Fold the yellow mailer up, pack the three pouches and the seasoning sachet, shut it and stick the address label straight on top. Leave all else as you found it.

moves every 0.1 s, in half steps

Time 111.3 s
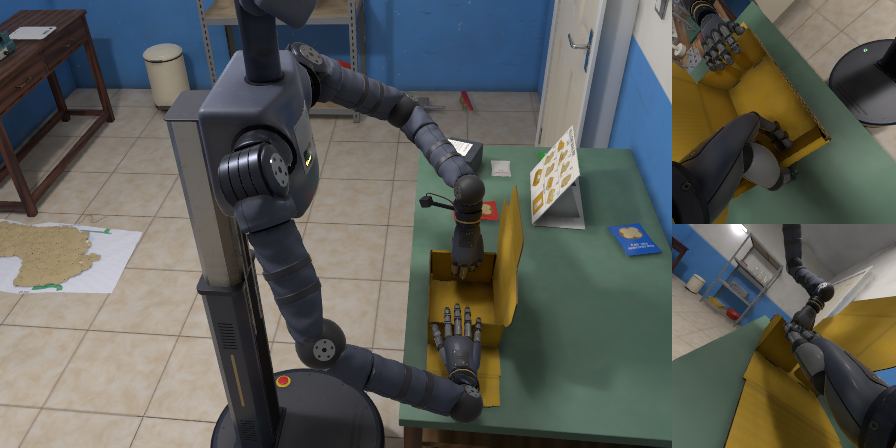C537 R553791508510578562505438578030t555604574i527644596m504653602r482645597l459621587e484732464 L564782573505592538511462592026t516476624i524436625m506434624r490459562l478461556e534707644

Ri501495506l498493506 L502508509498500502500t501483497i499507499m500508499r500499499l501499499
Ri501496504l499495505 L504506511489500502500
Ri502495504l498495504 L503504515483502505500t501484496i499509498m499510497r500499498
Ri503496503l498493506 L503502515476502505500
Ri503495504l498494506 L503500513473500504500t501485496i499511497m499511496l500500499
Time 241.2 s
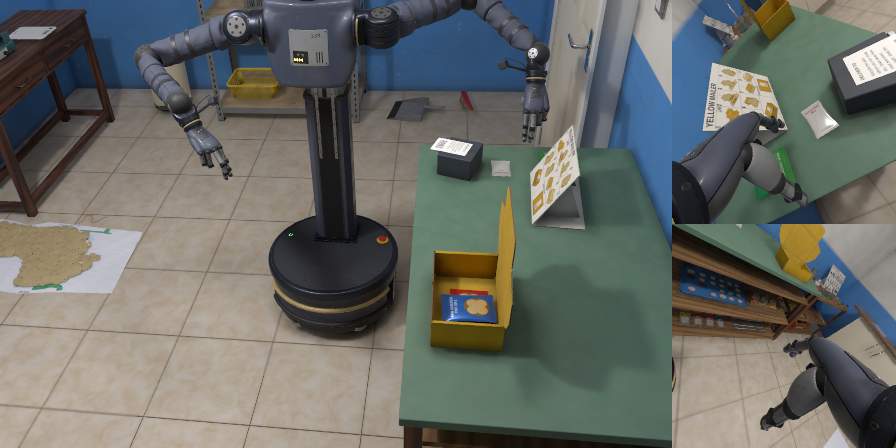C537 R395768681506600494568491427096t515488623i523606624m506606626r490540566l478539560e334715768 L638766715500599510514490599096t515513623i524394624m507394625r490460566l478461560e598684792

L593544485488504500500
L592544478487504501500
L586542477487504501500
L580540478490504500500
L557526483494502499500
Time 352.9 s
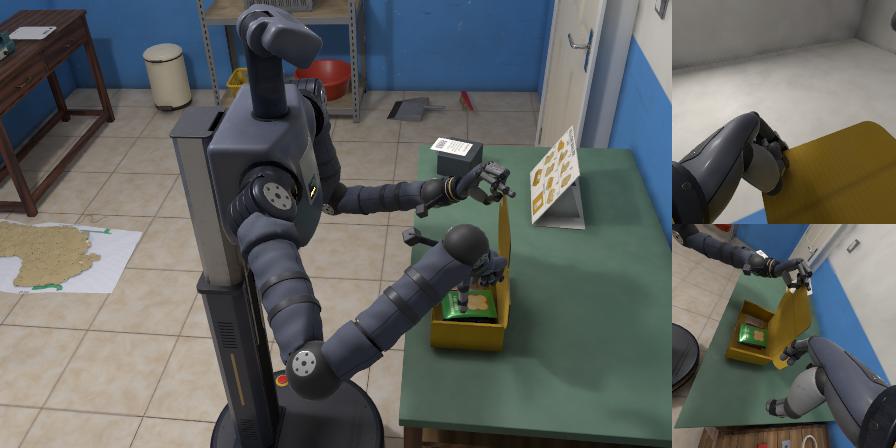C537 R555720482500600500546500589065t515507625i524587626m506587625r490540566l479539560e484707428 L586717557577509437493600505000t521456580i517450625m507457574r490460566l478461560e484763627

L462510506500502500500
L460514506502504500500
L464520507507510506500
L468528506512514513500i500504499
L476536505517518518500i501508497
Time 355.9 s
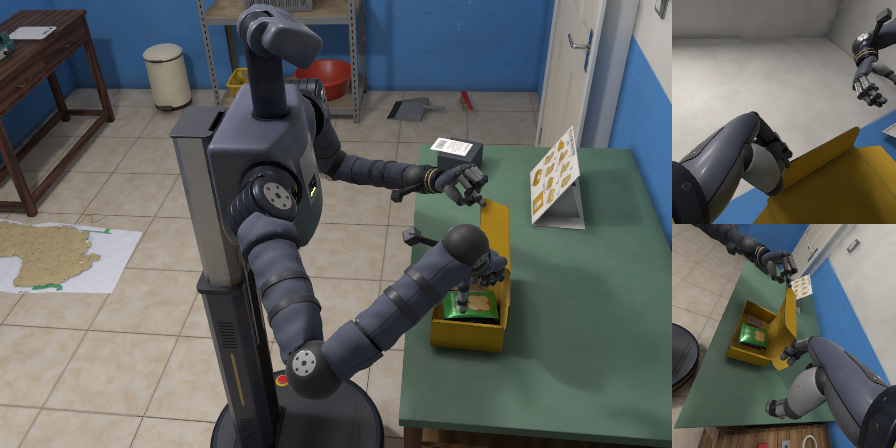C537 R555720482500600500546500589066t515507625i524587626m506587625r490540566l479539560e484707427 L573723559563529428481596522000t521456580i517453624m506456574r490460566l478461560e485753655

hold
hold
L500500498i500498501
hold
hold
hold
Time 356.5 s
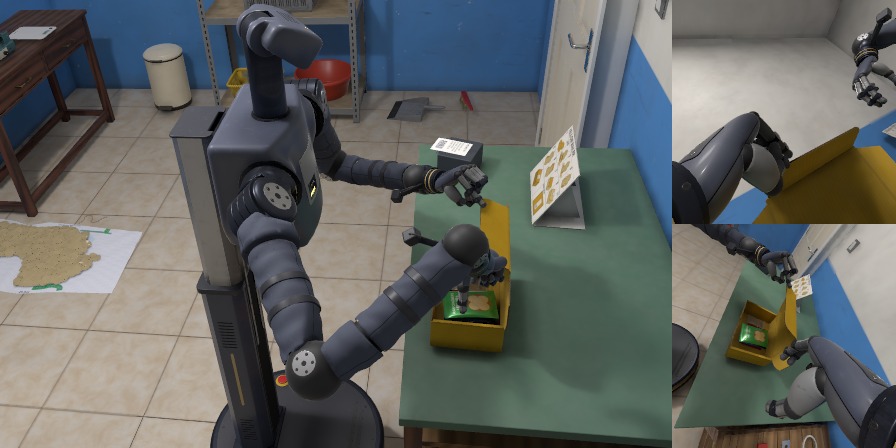C537 R555720482500600500546500589066t515507625i524587626m506587625r490540566l479539560e484707428 L573723559563529428481596522000t521456580i518452624m506456574r490460566l478461560e485753654

L496502540507510506500
L494504578516522510500e515412615
L492506596520528512500
L493508594520528512500
L497510585520526512500
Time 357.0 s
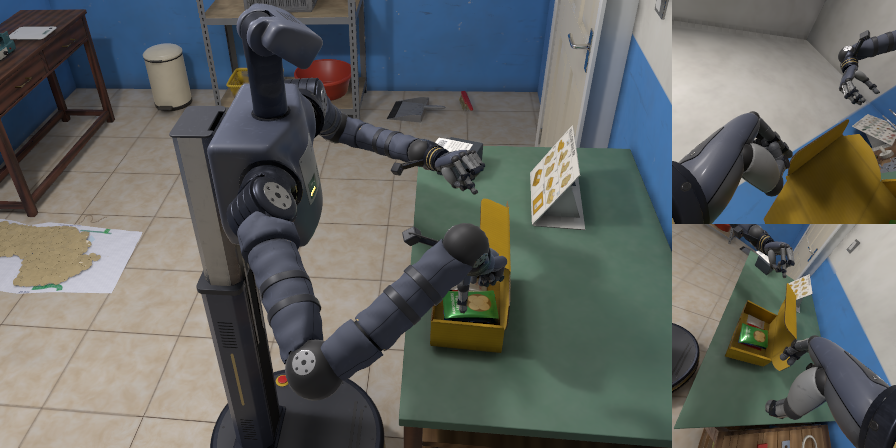C537 R555719483500600500546500589066t515507625i524587626m506587625r490540566l479539560e484707427 L570725578546544423479590538000t521456580i518452625m506456574r490460566l478461560e488732678

R504498503500498500500 L501514576518526510500
R522490533500494502500 L511522566516528510500
R541482566501490504500 L523532558512530509500
R552478582501486504500 L542550545505532505500
R554478585501486504500 L553562529500532502500
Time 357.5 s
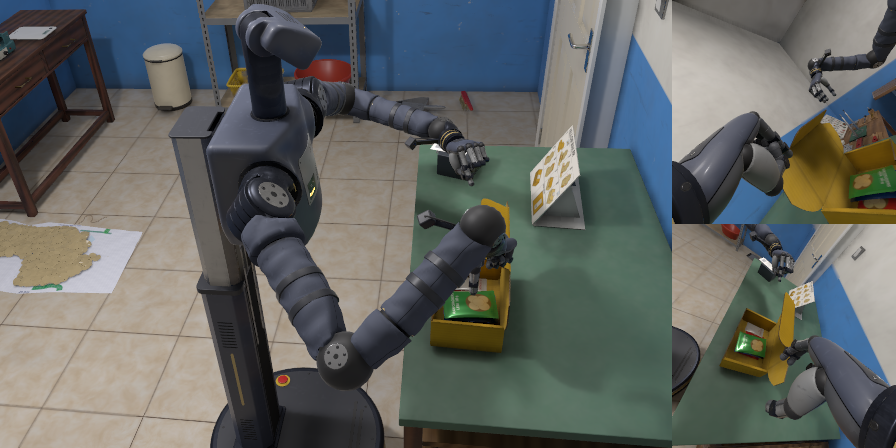C537 R562716494498600501540500592066t515506625i524587626m506587625r490540566l479539560e499709435 L574733594521556420485583554000t521456580i518452625m506456574r490460566l478461560e495719684

R550484584501488504500 L559570512496534499500
R546490581502488502500 L561572502496534499500
R538498573502488502500 L555566499498530500500
R531504566502490502500 L551558500500526500500
R529508565502490502500 L542550503500522500500
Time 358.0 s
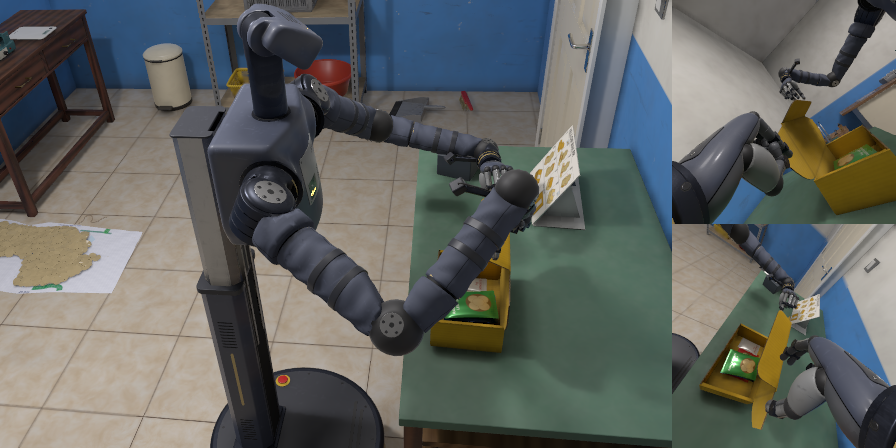C537 R573714515493600501529501596066t515506625i524587626m506587625r490540566l479539560e519708451 L588751596497553415501585553000t521456580i518452625m506456574r490460566l478461560e519730663

R534512572502490502500 L522528501500514500500
R536518583502488502500
R537520589502488502500
R532516582502488502500 L499500504
R518510549
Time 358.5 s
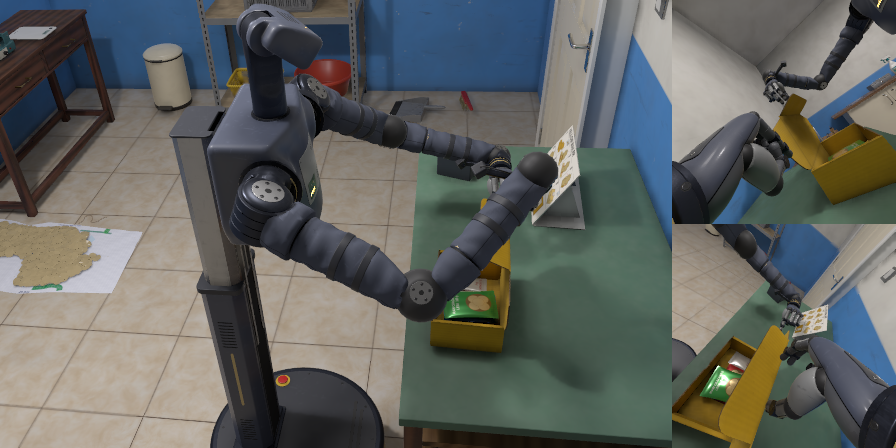C537 R583719537490599501519501598066t515506625i524587626m506587625r490540566l479539560e531707470 L591755596492553416505585553000t521456580i518452625m506456574r490460566l478461560e526729656

hold
hold
hold
R500500500
hold
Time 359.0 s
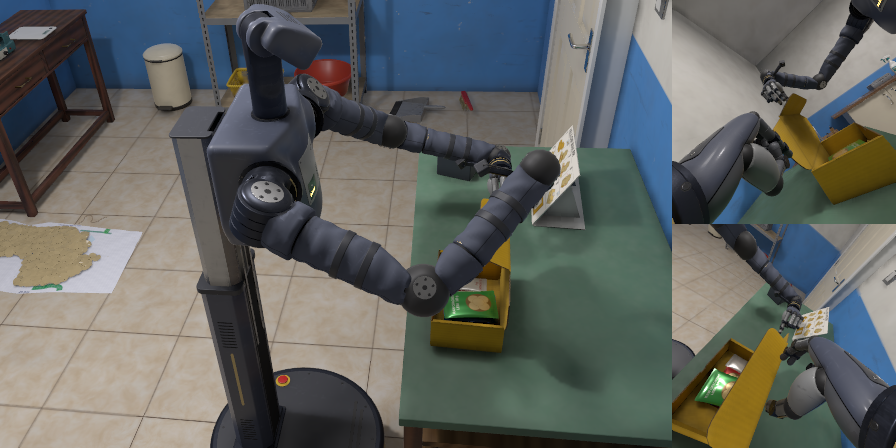C537 R584719539490599502518500598066t515506625i524587626m506587625r490540566l479539560e531707471 L591755596492553416505585553000t521456580i518452625m506456574r490460566l478461560e526729656

hold
L500500502
hold
hold
hold
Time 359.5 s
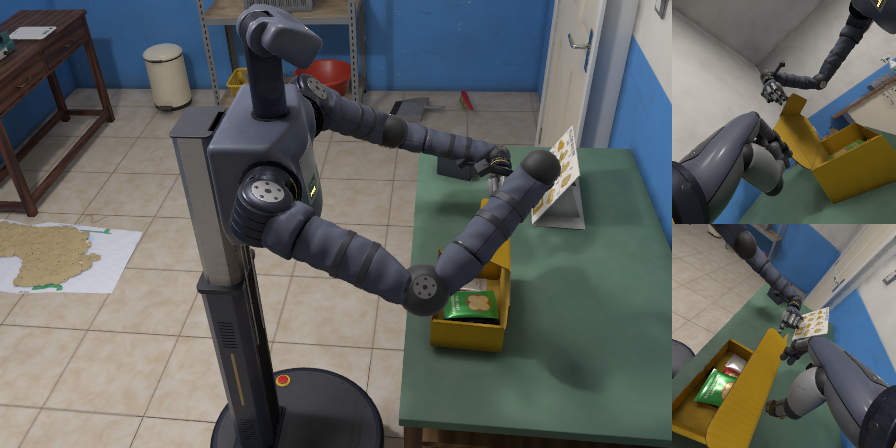C537 R584719539490599502518500598066t515506625i524587626m506587625r490540566l479539560e531707472 L591755596492553416505585553000t521456580i518452625m506456574r490460566l478461560e526729656

R500518500 L533500487
R500536500 L560500468
R500544498 L543498440
R501542496t500496500i500503500m500504500 L511500427
R498530502 L490502449
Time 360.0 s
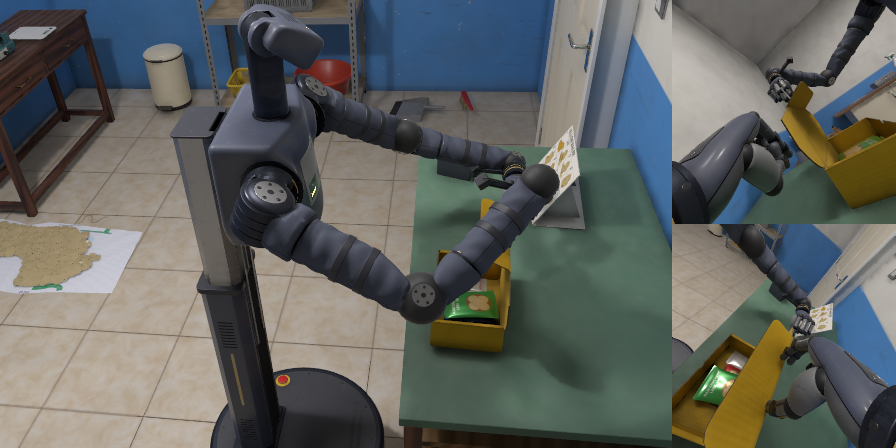C537 R584728538490599502518500598068t515506625i524588626m506588625r490540566l479539560e529711471 L599755585491553416505585553000t521456580i518452625m506456574r490460566l478461560e534728644

R495522505 L486504481
R497520504i500501500 L490506498
R502522500i500501500
R505520497i500502500
hold
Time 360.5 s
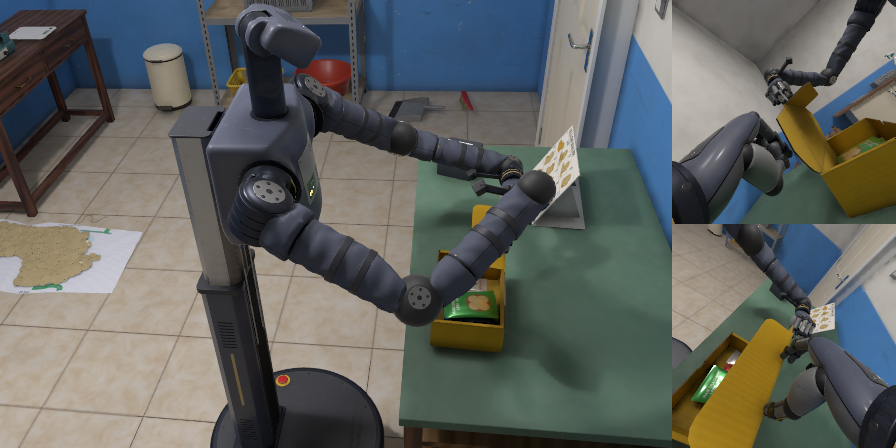C537 R583731539490600502518500598073t517502625i524590626m506591625r490540566l479539560e529713471 L597755583492553416505585553000t521456580i518452625m506456574r490460566l478461560e532729645

hold
Rt498500500i499501500
Rt497500500
hold
Rt497500499i498501499 L505500497
L507502497
Rt497500500
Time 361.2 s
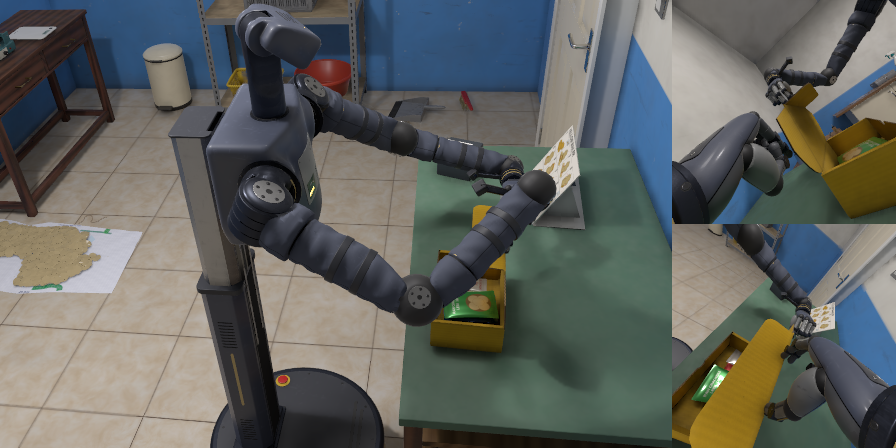C537 R583731539490600502518500598074t516502624i524591625m506591625r490540566l479539560e529713471 L597755582492553416505585553000t521456580i518452625m506456574r490460566l478461560e533729644

Rt497501500i499501500
R500516498 L502500498
Ri500501501
Ri500501501
hold
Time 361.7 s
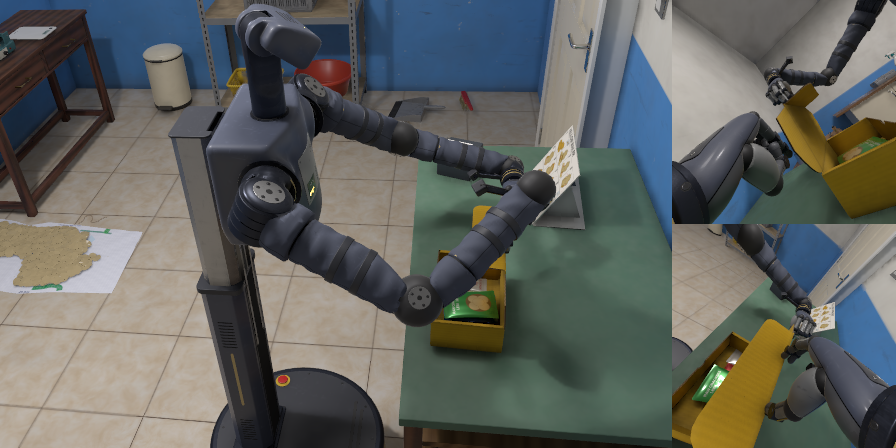C537 R583731539490600502518500598073t515503624i523591625m506591625r490540566l479539560e529713471 L597755582492553416505585553000t521456580i518452625m506456574r490460566l478461560e533729644

hold
L498502502
Rt497500501 L487502501500498500500
L471502504500492500500
L454504507500484500500
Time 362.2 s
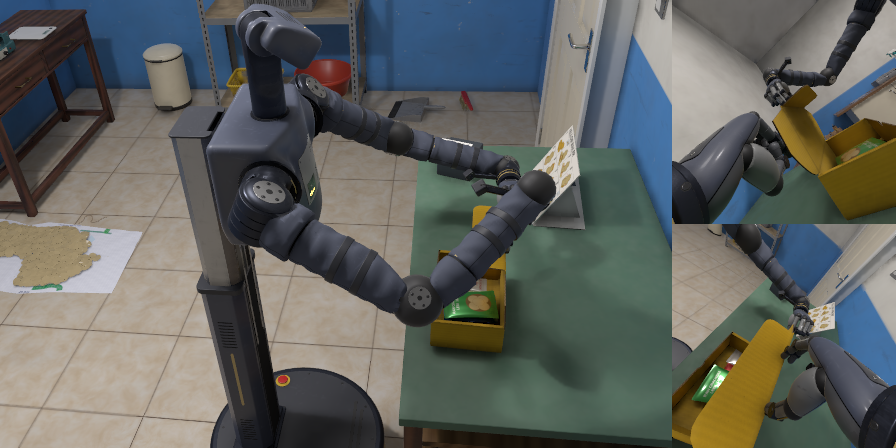C537 R583731539490600502518500598073t515503625i523591626m506591625r490540566l479539560e529713471 L594756583494553416504585553000t521456580i518452625m506456574r490460566l478461560e528731650

Ri500501500 L445506499500474500500
Rt499502500i500499500m500498500 L443504488498466500500i499500500
Rt500509500i500496500m500495500r500500498l500500498 L446502474498462500500e399528554
Rt500517499i499492500m500492499r500500497e497502495 L452502464498460500500
Rt500518499m500493499r500500497l501500497 L460502455500462500500
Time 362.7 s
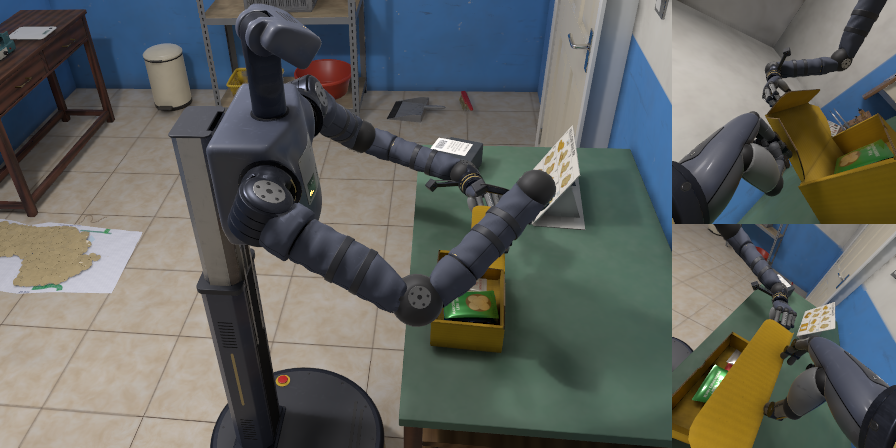C537 R583731539490599502518500598069t517504625i524590625m506586625r490540564l479539558e529713471 L581756579521553418487585552000t521456580i517453624m506456574r490460566l478461560e503738666

Rt499513500i499494501m500498500r500500497 L470502449500462500500
Rt499494500i500499500m500503501r500500502l500500502 L483502445498460500500
R501516494498500502500t499485500i500505500m500508501r500501503l500500502 L493502443498460500500
Rt499483500 L505500446500462500500
Rt499484500i499506500r500500502l500500501 L517498448500462500500
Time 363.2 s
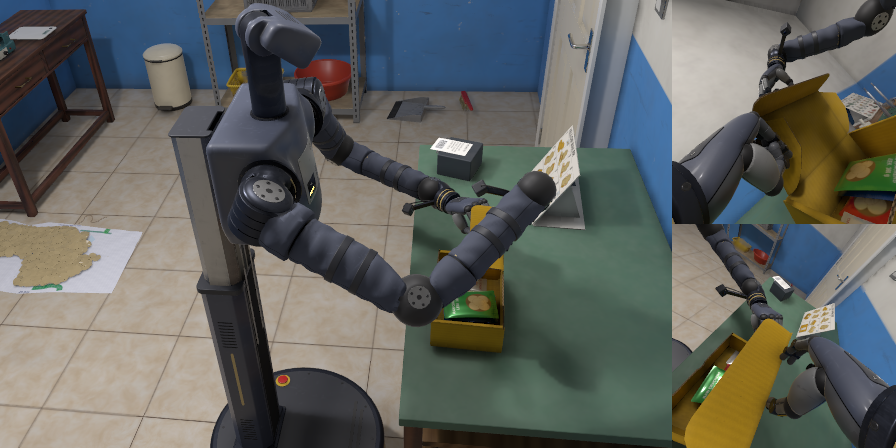C537 R583731539490599503518499598068t515506625i524588625m506590626r490541565l479539559e529713471 L578756566548553430470585544000t521456580i517453624m506456574r490460566l478461560e490747662

Rt499492499i499506500 L532498454500472500500
R502514500t500500499 L543500462i499497501
Rt500503500 L535500477500496500500
Rt500504501 L518502493i500499500
R500514502 L490504510m501500500
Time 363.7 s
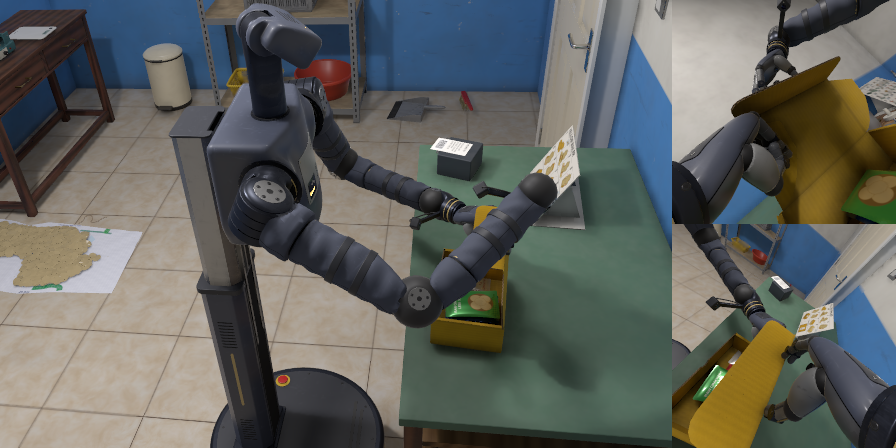C537 R584731539490599504518498598076t515500624i522592625m506591626r490540566l479539559e528713470 L585756559557553437465585539000t521456580i517452625m506456574r490460565l478461560e492752653

Rt500504501 L466504526500502500500i500501500r500500501
L464504535500514500500i499498501
Rt499503500i501501500 L477504540500526500500
Rt499503500i501500500 L493504545500532502500i500499500
L500504547500532502500
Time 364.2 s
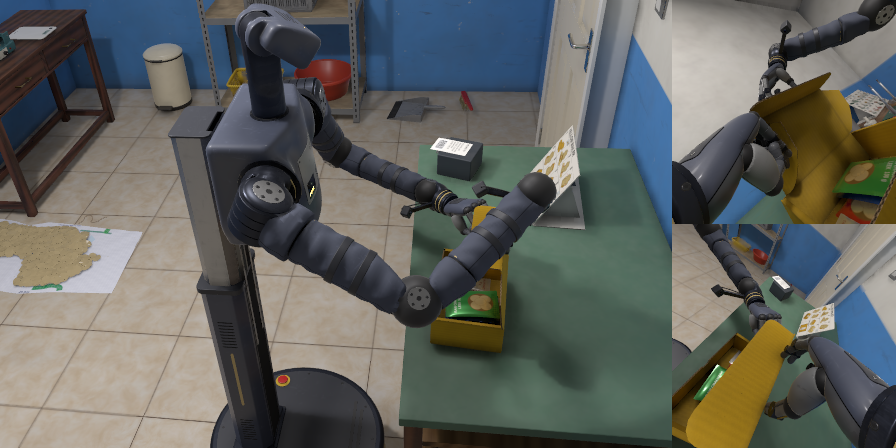C537 R584731539490599503518498598072t515504625i524592625m506591626r490540566l479539559e528713471 L577756567546553429471585545000t521456580i517452625m507456574r490460566l478461560e490746664

Rt500499500 L509504547500532500500i500501500
Ri499500500 L515502546500532500500i500502500e538474514
L520500543500526502500i500501500
Ri498500500 L519500539500516502500
R500512498 L514500523500508500500i500499500
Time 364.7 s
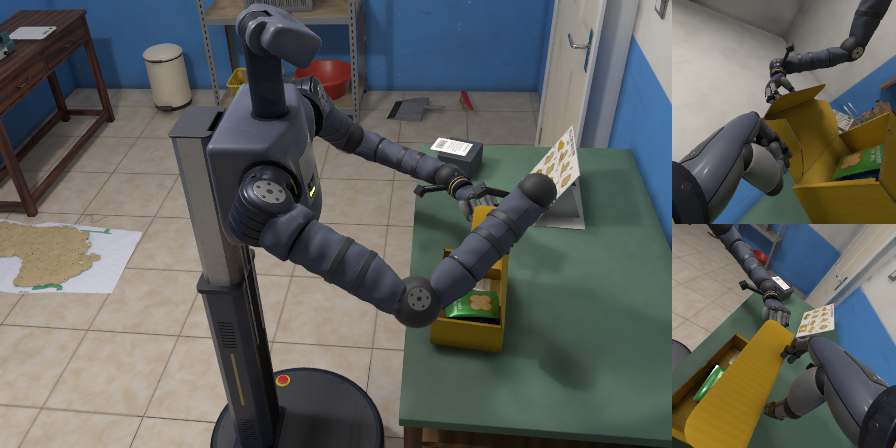C537 R584731539490599504518498598073t515503625i525591625m506591626r490540566l479539559e528713471 L579756579528553420483585550000t521456580i517453624m507456574r490460566l478461560e498739668

Ri498500500
L502502500
Ri499499500
hold
hold
R502492498t500496500i499502501m500503500 L504498509507486506500
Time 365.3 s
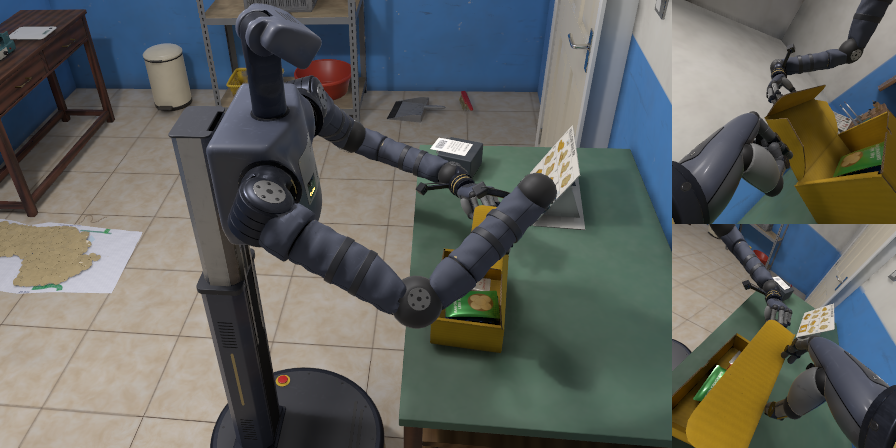C537 R584731539490599503517498598073t515503625i523592625m506591626r490540566l479539559e528713470 L580756580528553420482585550000t521456580i518454624m507456574r490460566l478461560e498738668

R500474498 L507496518516474512500
R500458502i500502500 L506494522518468514500
R495454495500500498500m500501500 L504492521518468512500
R484468460511502496500i501500500 L504492519520468512500
R471484422522506492500 L507492516520468512500
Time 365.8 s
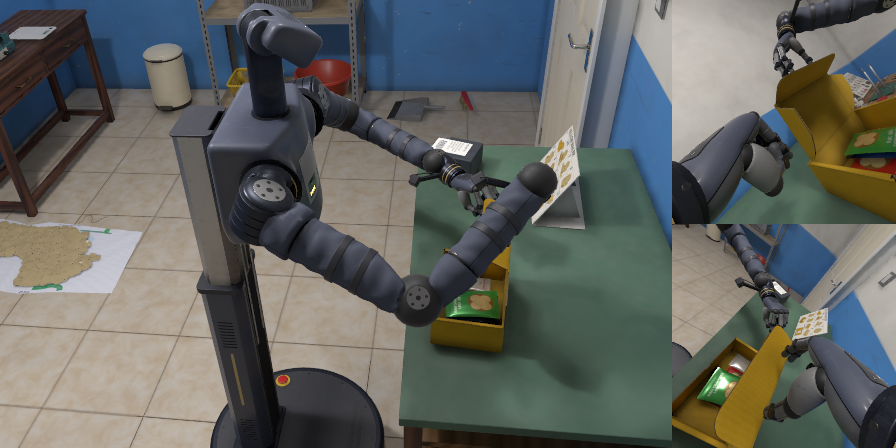C537 R582722534492599508519494598080t515499625i523594625m506594626r490540566l479539559e528710468 L582755587540570441457571555000t521456580i518455624m507456574r490460566l478461560e495727679

R465496403527506489500 L508492512518468512500
R464496399527506489500 L508492512518470512500i500498501
R463496404526506491500 L511494517518470514500
R463496411526506491500 L512496521519474516500
R467500415526506491500 L510500520522484521500e540436502
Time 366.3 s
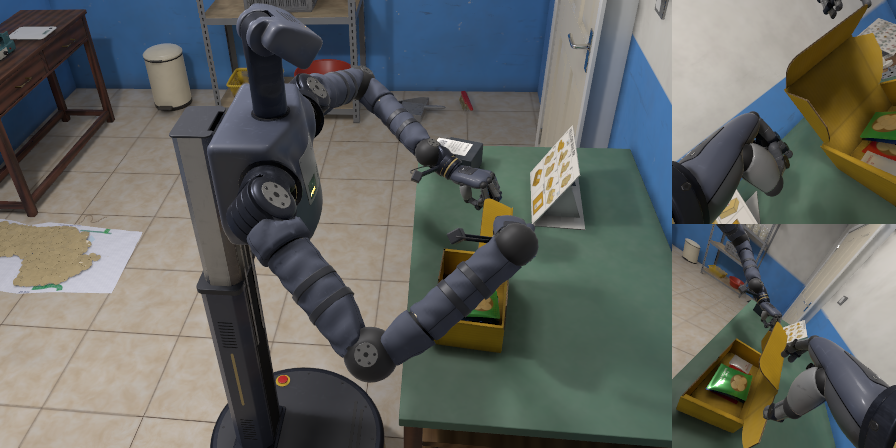C537 R572721509504594533523467592080t515499625i524594626m506594626r490540566l479539559e507720447 L585754592542584465434555552000t521456580i518453624m507456574r490460566l478461560e506706685

R469504416526504491500e420518453 L511500515523494525500e540442496
R469516416526504491500 L516498512523500527500
R469532414529506490500 L518498510524502530500
R471552422529508490500 L519496508524500532500
R473566431529508490500 L517492506524500532500
